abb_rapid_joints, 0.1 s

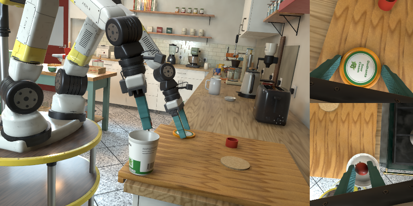R joints -55 16 -72 112 22 46 135, 565 -219 165, 30 9 -95, 28 -96 0, 30. L joints -40 31 -46 119 47 17 138, 632 150 35, 44 0 -90, -1 -100 0, 97. Camera 755 -909 393, -24 94 -23, 96 26 9
T_ROB_R: MoveAbsJ [-54.7,16.4,-71.9,112.3,22.5,46.3,134.8], vmax, fine, tool0;
T_ROB_R: g_MoveTo 29.6;
T_ROB_L: MoveAbsJ [-39.7,30.7,-46.4,118.7,46.8,17.3,137.8], vmax, fine, tool0;
T_ROB_L: g_MoveTo 96.9;

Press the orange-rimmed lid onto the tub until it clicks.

T_ROB_R: MoveAbsJ [-52.9,17.1,-70.5,113.1,23.7,45.1,133.4], vmax, fine, tool0;
T_ROB_R: g_MoveTo 28.3;
T_ROB_L: MoveAbsJ [-42.1,30.3,-49.3,118.2,45.3,19.0,139.5], vmax, fine, tool0;
T_ROB_L: g_MoveTo 84.0;
